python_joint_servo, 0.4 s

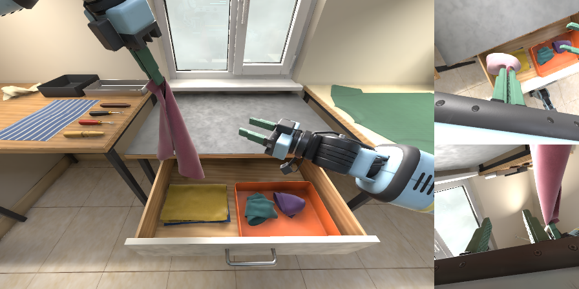R joints 104 57 -76 119 26 -8 52, 582 -92 364, 58 81 -6, -81 58 0, 55. L joints 153 32 -84 87 -75 94 24, 572 134 504, 26 -19 -95, -56 -83 1, 3. Torso joints 260. Base. Head 0 43. Camera 241 0 612, 73 0 -68, 0 -100 0
right.servo_j([1.817, 0.986, -1.324, 2.074, 0.455, -0.143, 0.899])
right.gripper.move(0.055)
left.servo_j([2.668, 0.562, -1.463, 1.512, -1.301, 1.636, 0.421])
left.gripper.move(0.003)
torso.move(0.260)
base.move(0.000, 0.000, 0.000)
head.move(-0.001, 0.750)

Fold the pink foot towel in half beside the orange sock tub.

left.servo_j([2.650, 0.583, -1.469, 1.520, -1.258, 1.627, 0.648])
left.gripper.move(0.000)
